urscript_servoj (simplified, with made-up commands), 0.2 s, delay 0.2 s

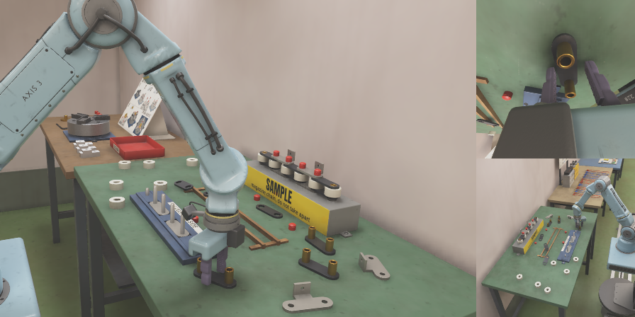R joints 18 35 0 115 -8 35 32, 499 -147 19, 1 0 -100, -87 -49 -1, 41. Torso joints 529. Base. Camera 133 -800 454, 50 82 -28, 86 -50 5
servoj([0.3202, 0.6116, -0.0084, 1.9988, -0.1324, 0.6092, 0.5538])
rq_move(110)
set_torso([0.529])
set_base([0.000, 0.000, 0.0000])

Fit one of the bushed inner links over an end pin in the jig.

servoj([0.3214, 0.6226, -0.0074, 2.0042, -0.1244, 0.5845, 0.5594])
